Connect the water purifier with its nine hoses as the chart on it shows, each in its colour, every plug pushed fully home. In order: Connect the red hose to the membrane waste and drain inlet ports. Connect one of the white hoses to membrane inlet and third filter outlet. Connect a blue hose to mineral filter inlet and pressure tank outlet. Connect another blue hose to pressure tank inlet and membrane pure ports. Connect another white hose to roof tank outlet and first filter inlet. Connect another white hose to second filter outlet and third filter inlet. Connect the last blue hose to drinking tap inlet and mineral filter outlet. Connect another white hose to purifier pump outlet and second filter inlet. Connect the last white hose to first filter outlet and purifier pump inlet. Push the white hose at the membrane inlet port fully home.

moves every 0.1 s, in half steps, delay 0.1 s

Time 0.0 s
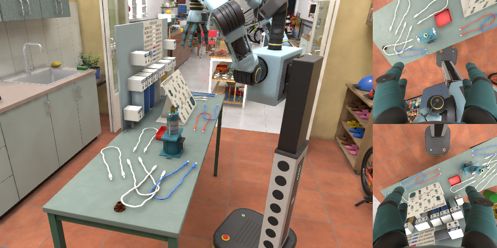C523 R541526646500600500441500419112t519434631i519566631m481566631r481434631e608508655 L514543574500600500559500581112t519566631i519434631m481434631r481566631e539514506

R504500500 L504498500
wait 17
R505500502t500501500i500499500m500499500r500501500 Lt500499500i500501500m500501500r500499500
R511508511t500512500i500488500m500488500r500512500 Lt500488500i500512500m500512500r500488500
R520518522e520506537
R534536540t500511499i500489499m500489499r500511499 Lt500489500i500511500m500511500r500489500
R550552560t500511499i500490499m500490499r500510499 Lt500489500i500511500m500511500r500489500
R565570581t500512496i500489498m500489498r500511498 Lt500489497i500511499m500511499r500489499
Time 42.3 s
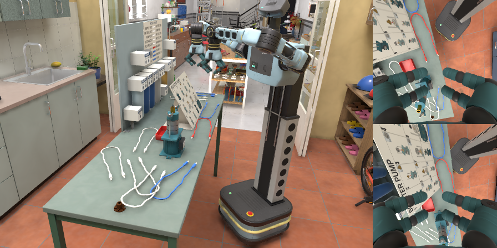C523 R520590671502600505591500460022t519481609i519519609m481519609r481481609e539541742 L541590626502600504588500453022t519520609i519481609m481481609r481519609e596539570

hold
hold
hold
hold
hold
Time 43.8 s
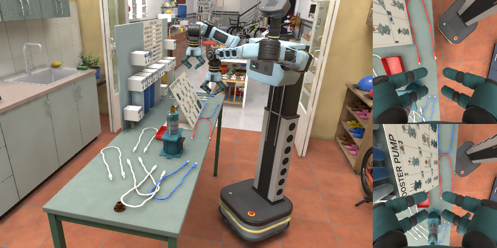C523 R515593663501600505597500477022t519481609i519519609m481519609r481481609e536541734 L542621623502600505596499472022t519519609i519481609m481481609r481519609e595551568

L502642491500476503500e482568508
L502630491500478503500e485560511
L502608491500482503500
L502584494500486503500
L501556496
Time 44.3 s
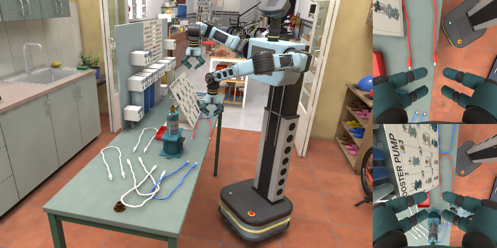C523 R515593663501600505597500477022t519481609i519519609m481519609r481481609e536541734 L542651621501600505599499489022t519519609i519481609m481481609r481519609e592564570

L501532498500494503500
L501514498
hold
L503500500500500500500
hold
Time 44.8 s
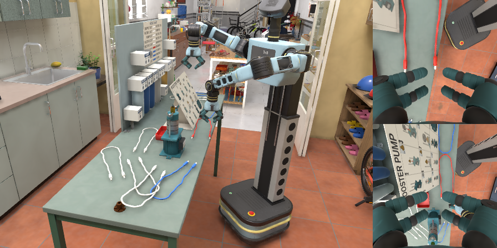C523 R515593663501600505597500477022t519481609i519519609m481519609r481481609e536541734 L542658621500600505600500493022t519519609i519481609m481481609r481519609e591569570

hold
L503512505
L504528514497500500500
L505554525
L505574534494502500500e479542546
L507586535e480550551
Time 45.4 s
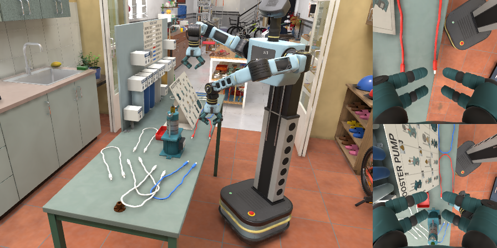C523 R515593663501600505597500477022t519481609i519519609m481519609r481481609e536541734 L542664623501600504600500493022t519519609i519481609m481481609r481519609e590571573

L507588529496502502500
L506580518
L505568510
L503550503
L503532500t500495500i500505500m500505500r500495500
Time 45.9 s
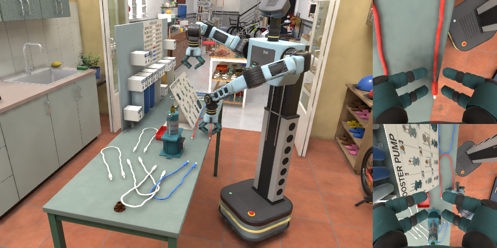C523 R515593663501600505597500477022t519481609i519519609m481519609r481481609e536541734 L543682628501600501600499492022t519519609i519481609m481481609r481519609e587582582

L503516500
Lt500495500i500505500m500505500r500495500
Lt500499500i500505501m500504501r500495500
Li500504501m500504501r500495500
Lt500500499i500504501m500499501r500499500
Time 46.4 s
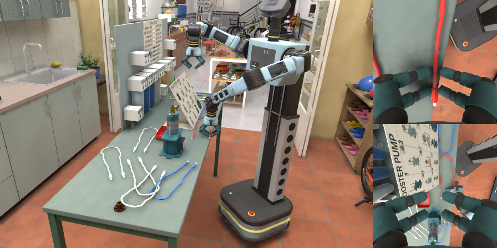C523 R515592663501600505597500477022t519481609i519519609m481519609r481481609e536541734 L543684628500600501600500492012t519516610i519488609m481487608r481513610e587585584

Li500505500r500500499
Li500505500
R504498498 Li500504501
Li500504501
Li500504501
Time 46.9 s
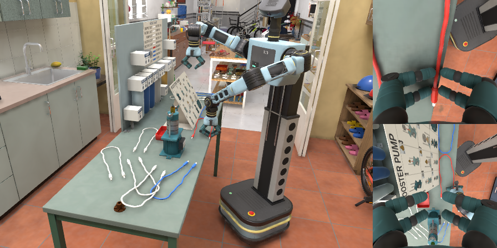C523 R515593663501600505597500477022t519481609i519519609m481519609r481481609e536541734 L543684628500600501600500492006t519516609i519494608m481487608r481514609e587585584

Li500504501
Li500501500m500499501
Lt500494496i500507494m500508496r500491494
Lt500488491i500514486m500515488r500483486
Lt500485488i500518481m500519483r500479481
